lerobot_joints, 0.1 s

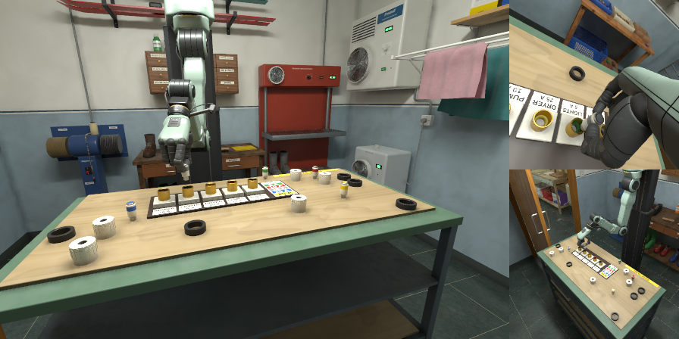R joints 14 3 130 -3 -96 4, 527 -101 107, 0 1 -100, 94 -33 0, 7, tips 22 37 128, 24 73 131, 8 53 77, -14 51 67. Torso joints 685. Base. Camera 1236 -121 300, -91 31 -27, 32 95 -2
{"j1.pos": 13.9, "j2.pos": 2.7, "j3.pos": 129.9, "j4.pos": -3.0, "j5.pos": -95.9, "j6.pos": 4.4, "grip.pos": 6, "thumb_x.pos": 22.2, "thumb_y.pos": 36.7, "thumb_z.pos": 128.4, "index_x.pos": 24.3, "index_y.pos": 72.6, "index_z.pos": 130.6, "middle_x.pos": 8.1, "middle_y.pos": 53.5, "middle_z.pos": 76.6, "ring_x.pos": -13.5, "ring_y.pos": 50.9, "ring_z.pos": 67.3, "t1.pos": 685.0, "forward.pos": 0.0, "left.pos": 0.0, "turn_left.pos": 0.0}

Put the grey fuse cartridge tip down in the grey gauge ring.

{"j1.pos": 20.4, "j2.pos": 4.5, "j3.pos": 126.9, "j4.pos": 0.5, "j5.pos": -94.3, "j6.pos": -0.5, "grip.pos": 0, "thumb_x.pos": 22.8, "thumb_y.pos": 40.6, "thumb_z.pos": 126.4, "index_x.pos": 25.2, "index_y.pos": 66.9, "index_z.pos": 128.2, "middle_x.pos": 8.1, "middle_y.pos": 53.0, "middle_z.pos": 76.8, "ring_x.pos": -13.5, "ring_y.pos": 50.9, "ring_z.pos": 67.3, "t1.pos": 685.0, "forward.pos": -0.1, "left.pos": 0.0, "turn_left.pos": 0.0}
